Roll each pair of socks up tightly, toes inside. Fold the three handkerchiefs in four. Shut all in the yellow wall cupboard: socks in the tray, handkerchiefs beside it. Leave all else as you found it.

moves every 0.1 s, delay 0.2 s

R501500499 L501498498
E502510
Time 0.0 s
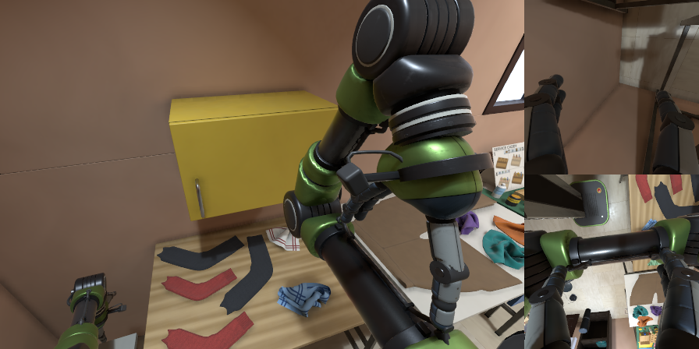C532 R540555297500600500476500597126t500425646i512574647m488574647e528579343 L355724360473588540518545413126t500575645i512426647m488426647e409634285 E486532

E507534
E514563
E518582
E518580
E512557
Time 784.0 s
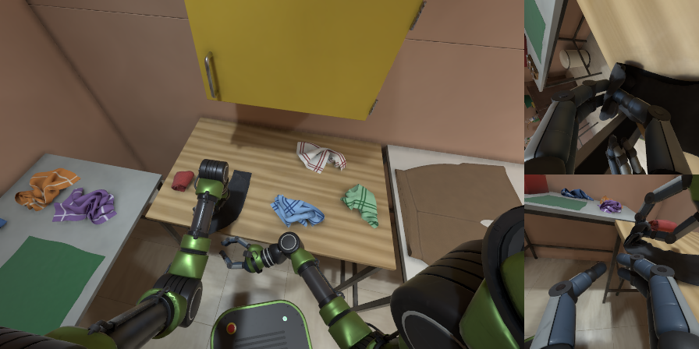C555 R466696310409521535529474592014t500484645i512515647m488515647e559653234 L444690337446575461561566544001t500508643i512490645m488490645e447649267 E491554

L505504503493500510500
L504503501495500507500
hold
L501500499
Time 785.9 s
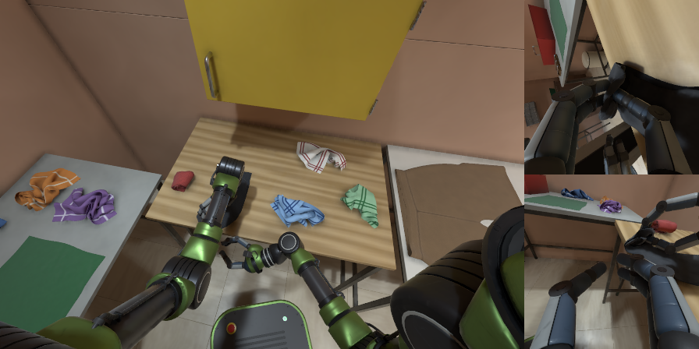C555 R466696310409521535529474592014t500484645i512515647m488515647e559653234 L446691339435560453549580535001t500508643i512490645m488490645e452645275 E491554

L499503499511500485500
L500501499510500486500
L501500500508500489500
L501499500506500492500
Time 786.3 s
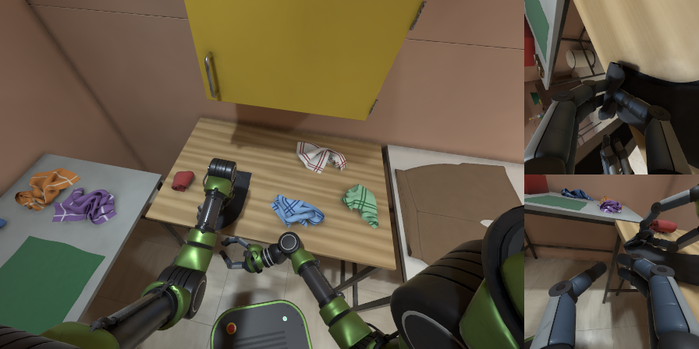C555 R466696310409521535529474592014t500484645i512515647m488515647e559653234 L446692339445573460559568543001t500508643i512490645m488490645e449647270 E491554

L502499501505500493500t500497499
L502499500505500493500
L502499500505500493500m500503499
L501498501507500491500t500499500i500502500m500502500
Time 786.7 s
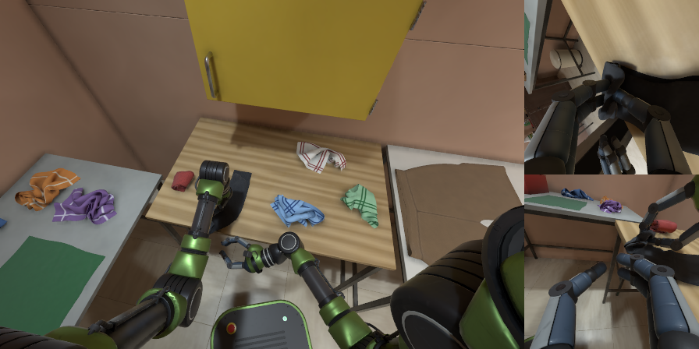C555 R466696310409521535529474592014t500484645i512515647m488515647e559653234 L447693339453581466566558548001t500508643i512490645m488490645e447649266 E491554

L502499501508500489500t500504501i500498501m500498500
L502499500510500487500t500508502i500495502m500494501
L502500500510500486500
L502500500510500486500t500508501i500494501m500493501
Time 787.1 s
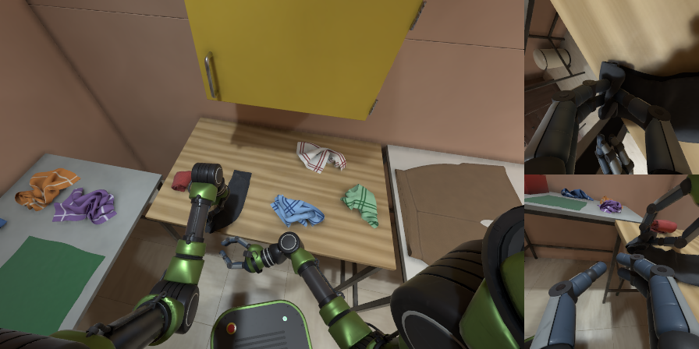C555 R466696310409521535529474592014t500484645i512515647m488515647e559653234 L448692340462588472571547552004t500510644i512489645m488489645e445650263 E491554

L501500501510500486500t500505501m500496501
L501499500511500486500
L500498500511500486500t500502500i500497500m500498500
L500498498511500485500m500498500
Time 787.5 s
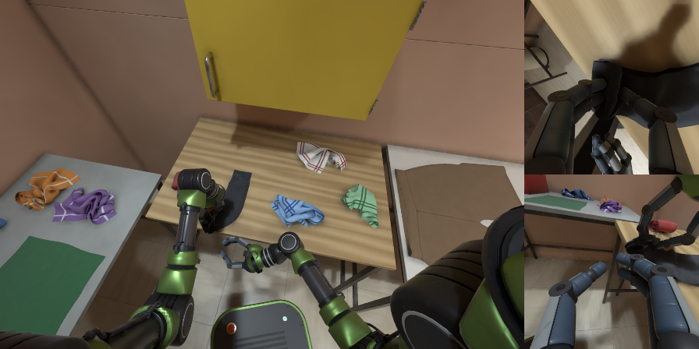C554 R471696318408521534528474592014t500484645i512515647m488515647e565653243 L454693348477596483577529557019t500519645i512483647m488483647e449652264 E491554

L499498498511500485500
L499499498511500485500
L499499499511499485500
L499499499509500489500
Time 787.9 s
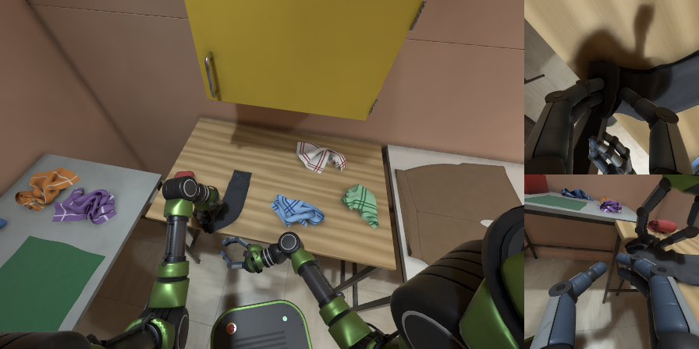C554 R471696318408521534528474592014t500484645i512515647m488515647e565653243 L454693348493600495580508559022t500520645i512481647m488481647e447654257 E491554

L499499499505500493500
hold
hold
hold
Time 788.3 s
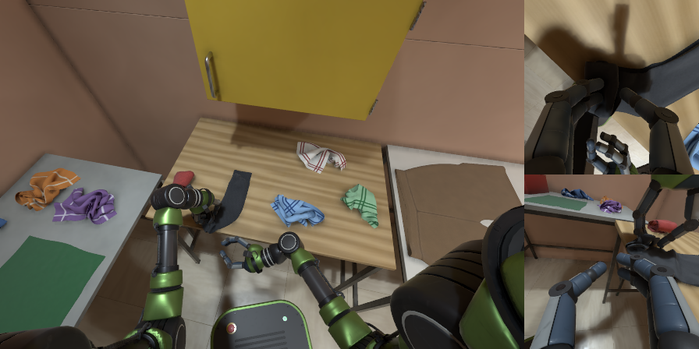C554 R471696318408521534528474592014t500484645i512515647m488515647e565653243 L454692349505600504580493559023t500520645i512481647m488480647e446655252 E491554

hold
L500500498503500497500
L500501498505500494500
L499501498507500491500
L499500498507500490500
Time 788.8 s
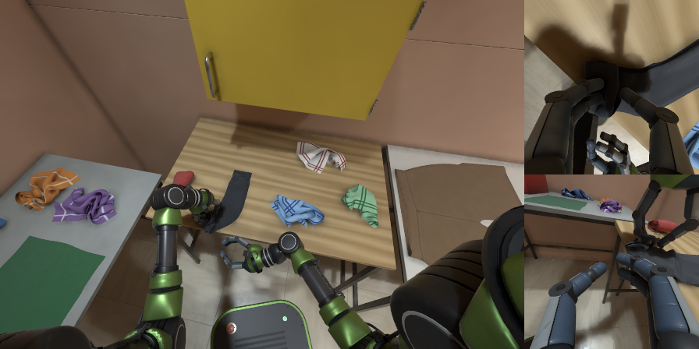C554 R471696318408521534528474592014t500484645i512515647m488515647e565653243 L454693349506600505580492559023t500520645i512481647m488480647e446655251 E491554

L498498498507500490500
L498495498507500491500
L498492498507500491500
L498491498506500492500i500499500
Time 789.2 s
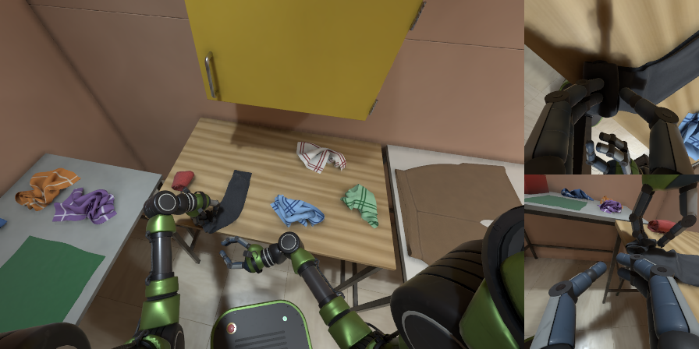C554 R471696318408521534528474592014t500484645i512515647m488515647e565653243 L454693348517598512579479558023t500520645i512481647m488481647e447655247 E491554

L498491498506500492500
L498491498505500493500
L498492498501500499500
L499493498496500506500t500497500i500504500m500503500
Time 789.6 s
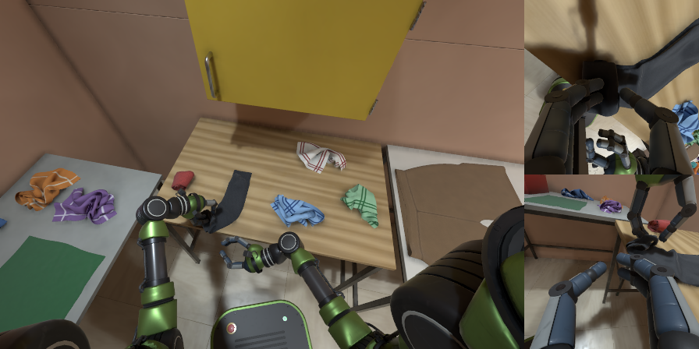C554 R471696318408521534528474592014t500484645i512515647m488515647e565653243 L453690348526595519576468556023t500520645i512480647m488481647e447655245 E491554

L499495499491500512500t500498499i500502499m500502499
L500495499489500515500t500498500i500503500m500503500
L500495499489500516500m500501500
L500495498489500516500t500496499i500503499m500503499
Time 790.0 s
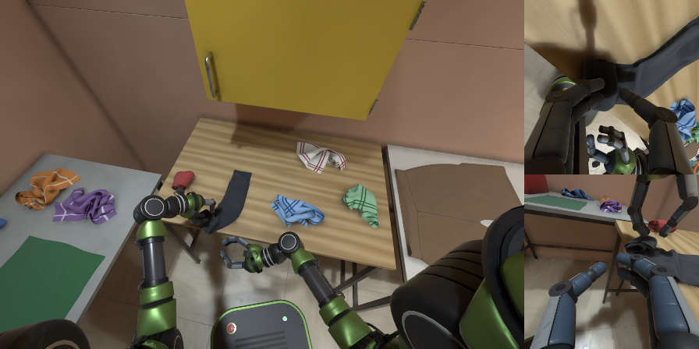C554 R471696318408521534528474592014t500484645i512515647m488515647e565653243 L453688348523596517577471557019t500518645i512482646m488482646e447655246 E491554

L499496498489500515500t500496500i500505500m500505500
L499497498489500515500t500501500i500501500m500501500
L499498499488500516500t500498500i500502500m500502500
L499500498488500517500t500502500i500499500m500499500
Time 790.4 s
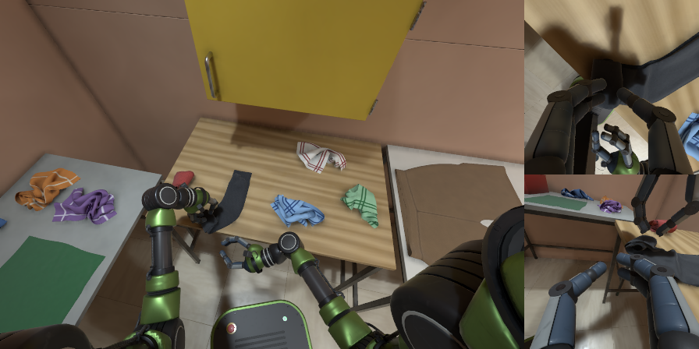C554 R471696318408521534528474592014t500484645i512515647m488515647e565653243 L452687347506600505580493559013t500515644i512485646m488485646e446655251 E491554

L499501498488500517500i500498500m500498500
L499502498488500517500t500504501i500496501m500496501
L499503498488500517500t500505501i500494501m500495501
L499502499488499516500i500495500m500495500
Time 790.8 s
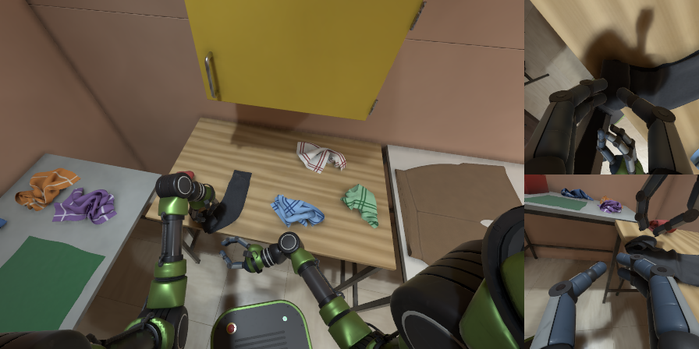C554 R471696318408521534528474592014t500484645i512515647m488515647e565653243 L451687346487599491579516559014t500516645i512485646m488485646e447654258 E491554

L499501499492500511500i500497500m500497500
L500500499
L500500499499500502500
hold
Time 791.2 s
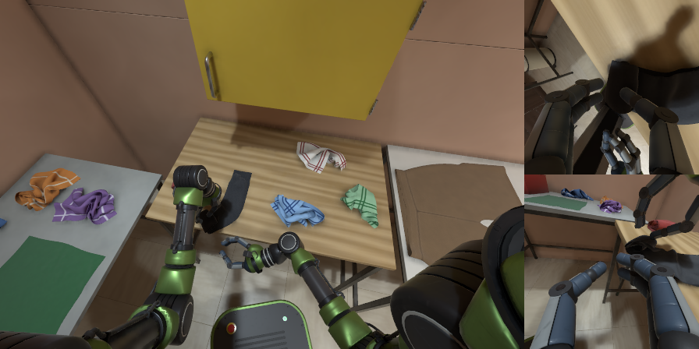C554 R471696318408521534528474592014t500484645i512515647m488515647e565653243 L450688346470593478574537556024t500521646i512480647m488480647e449652265 E491554

hold
hold
L499500498502500497500t500503500i500497500m500497500
L497500497505500494500t500504500i500496500m500496500
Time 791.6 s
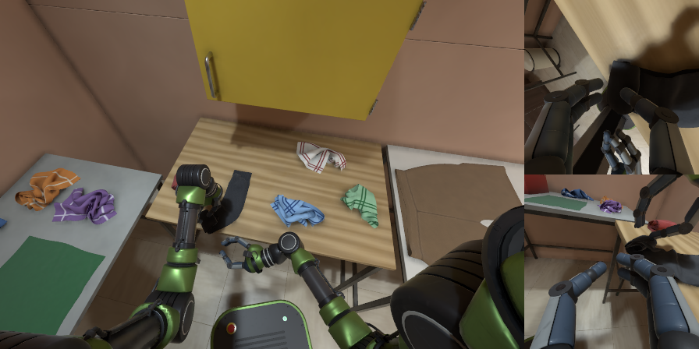C554 R471696318408521534528474592014t500484645i512515647m488515647e565653243 L450688346469592477574539555024t500521646i512480647m488480647e449652266 E491554

L495500495507500491500t500505500i500495500m500495500
L495500495508500490500
L495501495507500490500t500505500i500495500m500495500
L495501496507500490500
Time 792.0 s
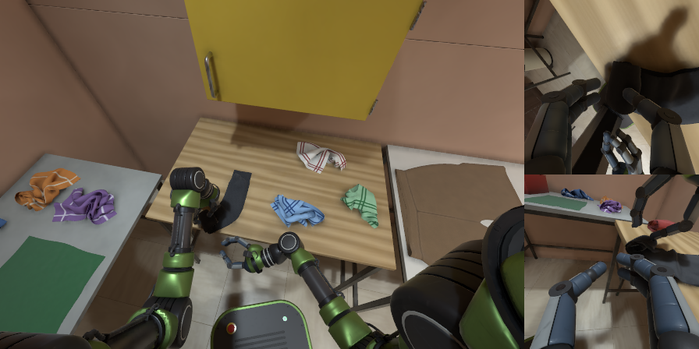C555 R466696310409521535529474592014t500484645i512515647m488515647e559653234 L444688337475595482577531556032t500525646i512476647m488476647e442652255 E491554

L495502496507500490500t500505500i500495500m500495500
L495502496508500489500m500496500
L496503495509500488500
L496504496511500485500
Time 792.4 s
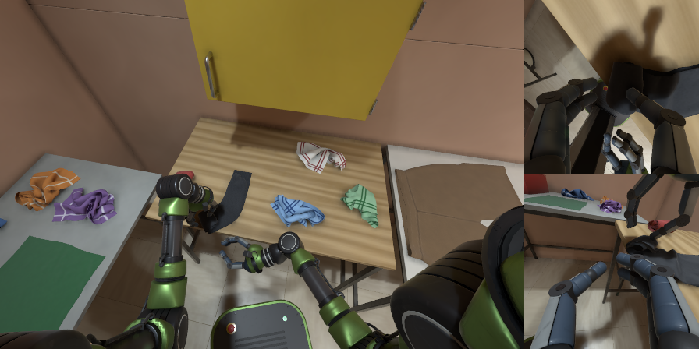C554 R471696318408521534528474592014t500484645i512515647m488515647e565653243 L448689344486599490579517559042t500530646i512471647m488471647e447654257 E491554

L497506496512500484500
L497506497513500483500
L498507498513500483500
L498507498513500483500t500502500i500498500m500498500
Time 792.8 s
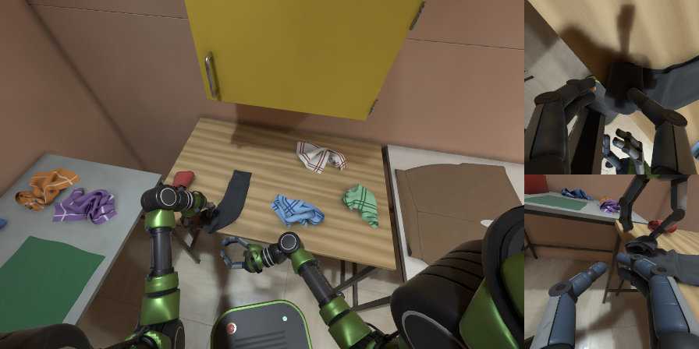C554 R471696318408521534528474592014t500484645i512515647m488515647e565653243 L447691343503600502580497560045t500532646i512469647m488469647e446655250 E491554

L498507498513500483500
L498507497512500483500t500499500i500501500m500501500
L499505498510500487500
L501503500507500491500t500496500i500504500m500504500
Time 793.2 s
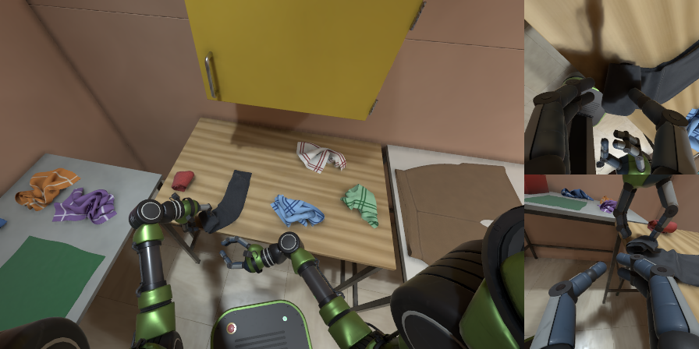C554 R471696318408521534528474592014t500484645i512515647m488515647e565653243 L447693343522596517577472557048t500533646i512468647m488468647e447655243 E491554

L502501501504500495500t500497499i500503499m500503499
L503500501503500496500t500497500i500504500m500503500
L503500501502500497500t500498500i500502500m500502500
L503500501503500497500t500495499i500504499m500504499
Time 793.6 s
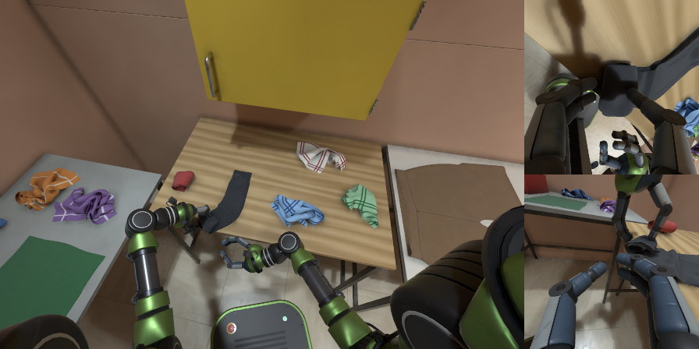C554 R471696318408521534528474592014t500484645i512515647m488515647e565653243 L447694344532592524574460554041t500529645i512472646m488471646e448655241 E491554

L502500500503500497500t500496500i500504500m500505500
L502501500503500496500t500497500i500502500m500502500
L502501500503500495500t500495499i500504500m500504500
L501501500504500494500t500493498i500506499m500505499
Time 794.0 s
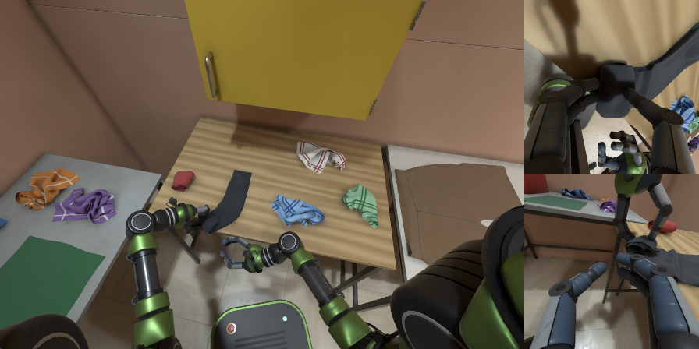C554 R471696318408521534528474592014t500484645i512515647m488515647e565653243 L448694344535590527572456553033t500525645i512476646m488475646e448655240 E491554

L501500499505500493500t500493498i500506499m500506499
L500500499506500493500t500495499i500505499m500505499
L501501499506500493500t500496499i500504499m500504499
L500501500506500493500t500497500
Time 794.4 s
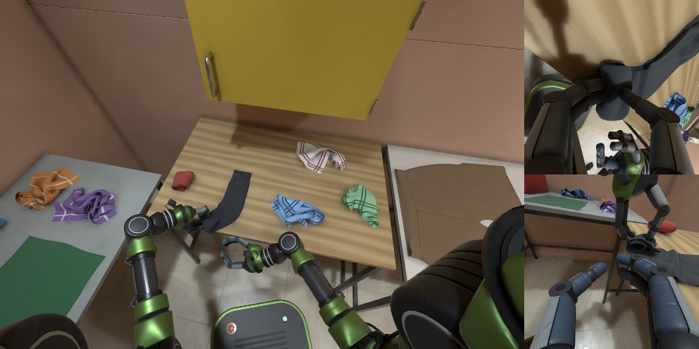C554 R471696318408521534528474592014t500484645i512515647m488515647e565653243 L448694345542586531569448551021t500518643i512481646m488480646e449655240 E491554

L501501499505500493500t500497500i500503500m500503500
L500500499505500493500
L500500499t500498500i500503500m500503500
L500500500502499497500t500497500i500503500m500503500
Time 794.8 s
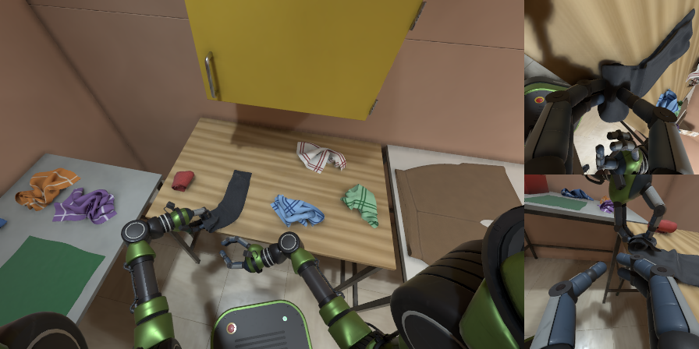C554 R471696318408521534528474592014t500484645i512515647m488515647e565653243 L449695345548580536564440547014t500515643i512484645m488483645e449655239 E491554

Lm500503500
Li500503500m500503500
Lt500497499i500503499m500503499
Li500504499m500503499
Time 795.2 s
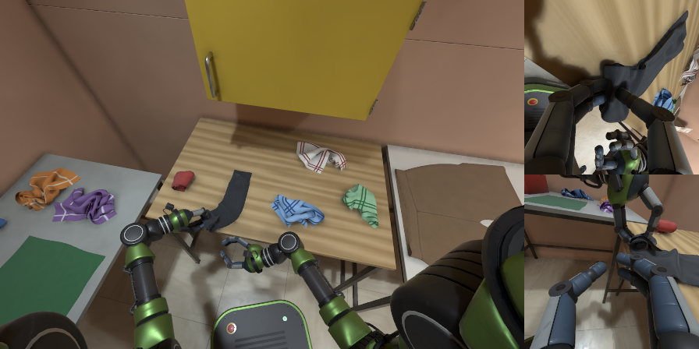C554 R471696318408521534528474592014t500484645i512515647m488515647e565653243 L449695345551577538562436546010t500513644i512487645m488486645e449655239 E491554

Lt500497499m500503499
hold
Lt500497499
hold
L501499498
L501499498500501500500
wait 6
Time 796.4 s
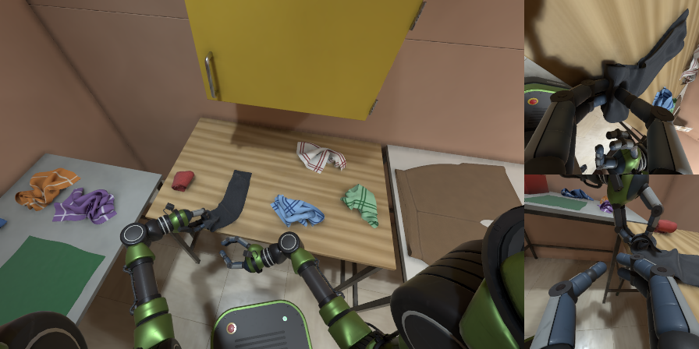C554 R471696318408521534528474592014t500484645i512515647m488515647e565653243 L449695345551577538562436546008t500512643i512488645m488487645e449655239 E491554

L501497500498500503500
L501495500496500507500
L501493500493500510500
L501493500492500511500
L501492500492500512500
L501492500492499512500
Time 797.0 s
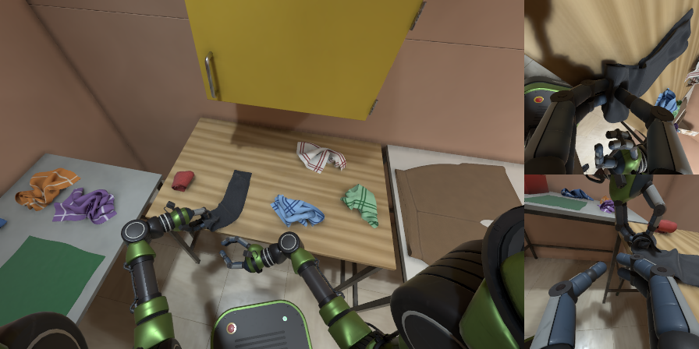C554 R471696318408521534528474592014t500484645i512515647m488515647e565653243 L449694345547581535566442548008t500512643i512488645m488487645e449655239 E491554

L501493499491499513500
L501493499490500513500
L502493500490500513500
L502493500490500514500
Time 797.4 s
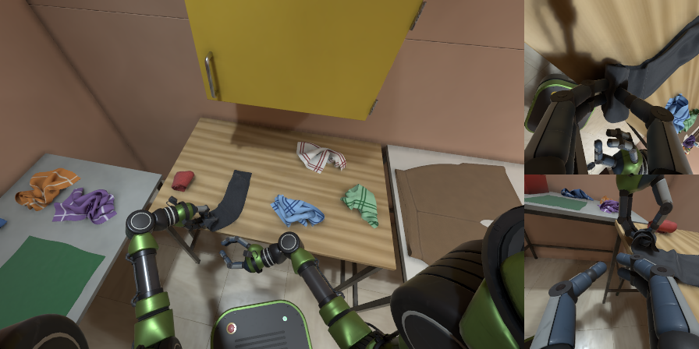C554 R471696318408521534528474592014t500484645i512515647m488515647e565653243 L449692345535590526572457554008t500512643i512488645m488487645e448655240 E491554

L502493501490500514500
L502493500489500514500
L502493501489499515500
L503493501489499515500
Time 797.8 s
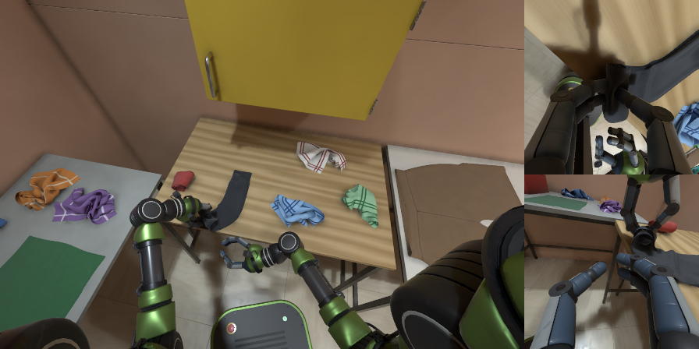C554 R471696318408521534528474592014t500484645i512515647m488515647e565653243 L449690345520597515578475558007t500512643i512488645m488487645e447655244 E491554

L503493502489499515500
L504494502489499515500
L504495502489500515500
L504496502488500516500
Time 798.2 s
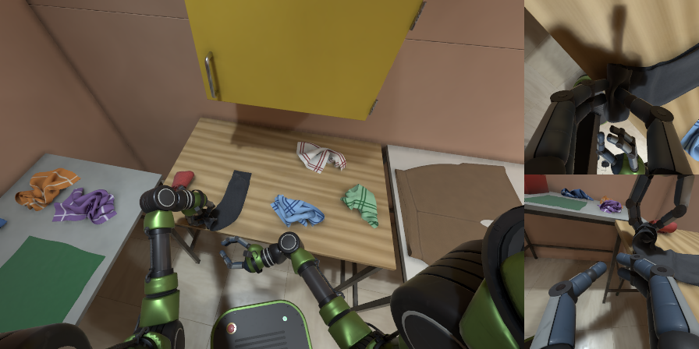C554 R471696318408521534528474592014t500484645i512515647m488515647e565653243 L449688345503600503580496560007t500512643i512488645m488487645e446655250 E491554

L504497502488500516500
L504498502488499516500
L504499502488499515500
L504499502489499515500
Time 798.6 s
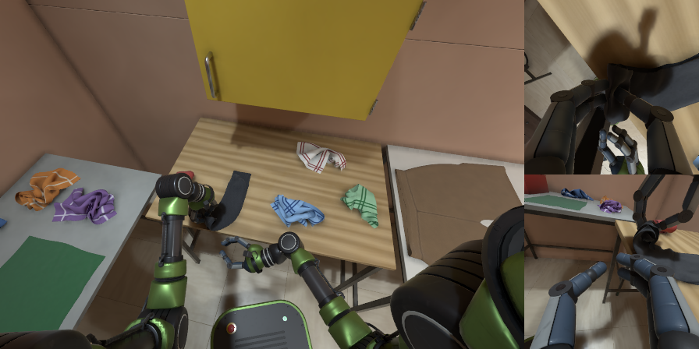C554 R471696318408521534528474592014t500484645i512515647m488515647e565653243 L450687346486598489578518560007t500512643i512488645m488487645e447654258 E491554

L505499503489499515500
L505500502489498515500
L505500503489498515500
L505500503489498514500
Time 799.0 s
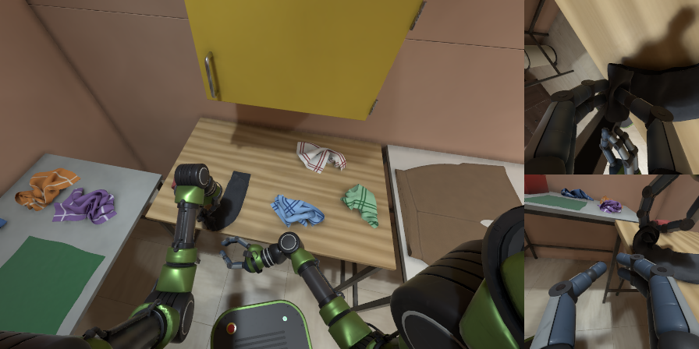C554 R471696318408521534528474592014t500484645i512515647m488515647e565653243 L451687346469592476573539557007t500511643i512488645m488487645e449652266 E491554

L505500503489499514500
L505501503489499514500
L505501503490499512500
L505502503492498510500
